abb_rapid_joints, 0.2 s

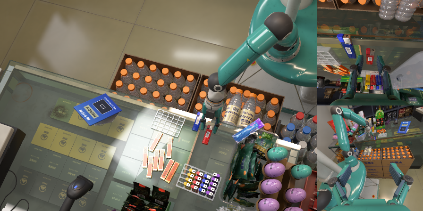R joints 0 13 88 47 97 89, 402 -92 304, -24 90 -36, 96 17 -21, 96. L joints 56 1 116 -51 32 72, 235 626 32, 0 45 -89, -100 -1 0, 36. Torso joints 507. Camera 42 1155 1681, 23 -31 -92, -93 -34 -12
T_ROB_R: MoveAbsJ [0.4,13.0,87.6,46.9,96.9,89.3], vmax, fine, tool0;
T_ROB_R: g_MoveTo 96.0;
T_ROB_L: MoveAbsJ [55.8,0.9,116.1,-51.2,31.9,72.0], vmax, fine, tool0;
T_ROB_L: g_MoveTo 36.4;
Set_torso [507.1];

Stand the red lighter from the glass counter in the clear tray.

T_ROB_L: MoveAbsJ [56.6,2.5,115.9,-52.9,30.3,73.5], vmax, fine, tool0;
T_ROB_L: g_MoveTo 34.0;
